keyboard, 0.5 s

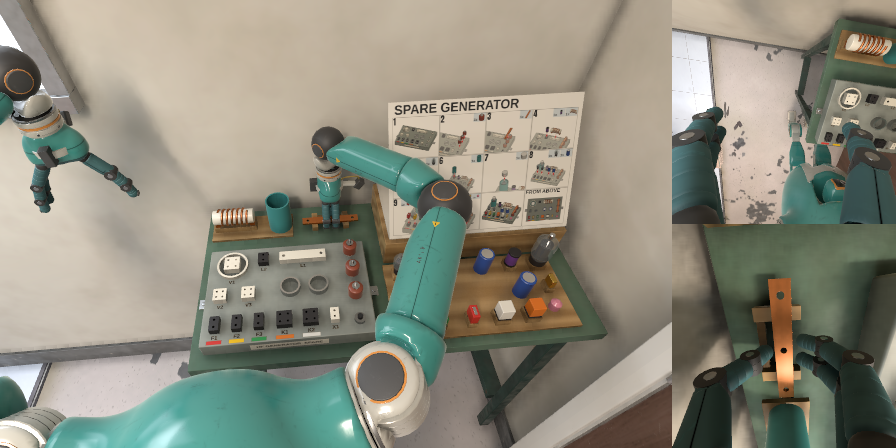R -21 773 704, 0 100 -1, 9 -1 -100, 25, tips 0 -21 144, 12 21 146, -12 20 146. L -451 511 521, 0 100 0, 98 0 18, 126, tips 0 75 145, 12 -74 147, -12 -74 147. Base. Camera 1621, -1 75 66, 100 1 0

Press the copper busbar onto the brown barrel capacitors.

R> f2 z4 thumb 0 -5 2 index 0 2 1 middle 0 3 1
